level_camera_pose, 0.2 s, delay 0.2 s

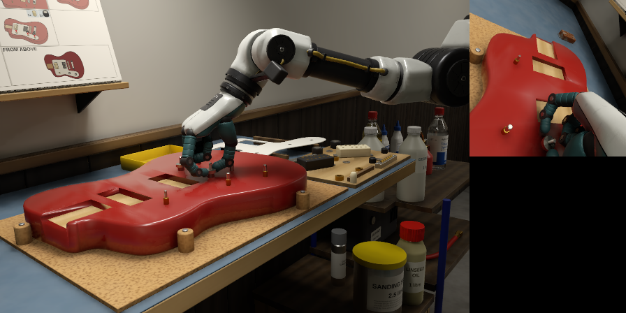R -50 206 710, 0 100 0, -95 0 -31, 4, tips 7 33 106, 29 59 108, 7 45 69, -10 41 63, -22 41 56. Base. Camera 258, -1 24 97, 100 4 0
R488551428500600500405500469004t500500500i500500500m500500500r500500500l500500500 B500500500

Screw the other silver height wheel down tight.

R488551428500600500405500468000t505507498i495493497
